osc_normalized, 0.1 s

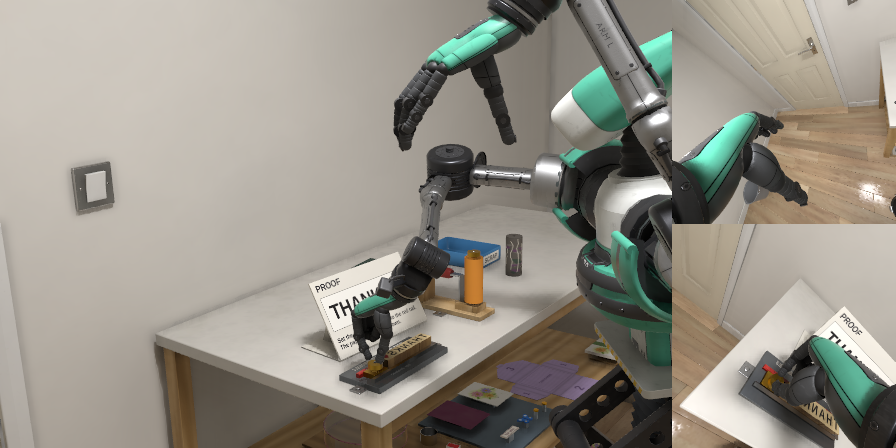R 482 -72 53, 0 -1 -100, 83 -56 0, 2, tips 17 34 125, 16 58 125, 6 44 74, -10 40 66, -21 39 59. L 378 356 511, 1 0 -100, -100 0 -1, 96, tips 15 12 123, 21 -106 124, 4 -106 125, -13 -107 122, -28 -104 102. Base. Camera 479 1275 652, 4 -97 -25, -100 -3 -4

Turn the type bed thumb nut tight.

[0.002, -0.001, -0.002, -0.005, 0.003, 0.329, 0.97, 0.000, 0.000, 0.000, 0.000, 0.000, 0.000, 0.000, 0.000, 0.000, 0.000, 0.000, 0.000, 0.000, 0.000, 0.000, 0.000, 0.000, 0.000, 0.000, 0.000, 0.000, -1.00, 0.000, 0.000, 0.000, 0.000, 0.000, 0.000, 0.000, 0.000, 0.000, 0.000, 0.000, 0.000, 0.000, 0.000, 0.000, 0.000, 0.000, 0.000]
